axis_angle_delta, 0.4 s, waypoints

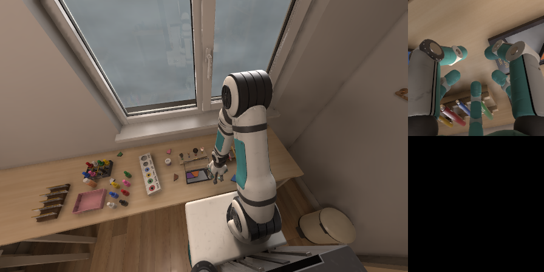R 365 9 63, 5 -1 -100, 98 19 5, 50, tips 0 -33 147, 31 -10 147, 20 27 147, -20 27 147, -32 -10 147. Base. Camera 16 171 908, 62 -14 -77, -21 -98 0

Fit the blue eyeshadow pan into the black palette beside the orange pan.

position: -1.2 -3.7 0.1; rotation: 0.04 0.01 -1.00 39.1; gripper: 5.1; thumb: 0.0 0.0 0.0; index: 0.0 0.0 0.0; middle: 0.0 0.0 0.0; ring: 0.0 0.0 0.0; little: 0.0 0.0 0.0
base: 0.0 0.0 0.0
